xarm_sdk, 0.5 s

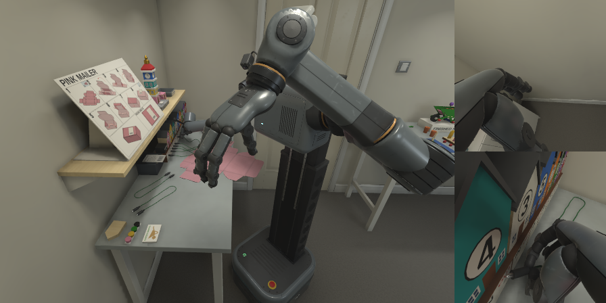R 168 -807 26, 34 -18 -92, -59 -80 -7, 0, tips 13 38 107, 24 50 110, 6 44 66, -13 42 58. L 557 240 524, 0 0 -100, -100 0 0, 96, tips 17 13 122, 29 -106 123, 6 -107 125, -18 -107 121. Base. Camera 769 509 743, -53 -68 -51, -79 61 0
right.set_servo_cartesian([168.0, -807.4, 26.1, -176.0, -22.4, -38.0])
right.set_gripper_position(0)
right.move_thumb(13.2, 38.4, 106.9)
right.move_index(24.2, 50.3, 109.5)
right.move_middle(5.6, 44.0, 65.5)
right.move_ring(-13.5, 42.3, 58.3)
left.set_servo_cartesian([556.8, 240.1, 523.6, -180.0, 0.1, -90.0])
left.set_gripper_position(850)
left.move_thumb(16.9, 12.6, 122.0)
left.move_index(29.1, -106.0, 123.5)
left.move_middle(5.6, -106.9, 124.6)
left.move_ring(-18.0, -107.0, 121.0)
base.move(0.0, 0.0, 0.0)

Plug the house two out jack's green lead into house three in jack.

right.set_servo_cartesian([179.9, -809.0, 26.9, -176.0, -22.3, -38.1])
right.set_gripper_position(1)
right.move_thumb(17.8, 42.6, 105.8)
right.move_index(24.2, 45.2, 106.5)
right.move_middle(5.6, 44.1, 67.4)
right.move_ring(-13.5, 41.5, 59.3)
left.set_servo_cartesian([557.0, 240.0, 523.5, -180.0, 0.1, -90.0])
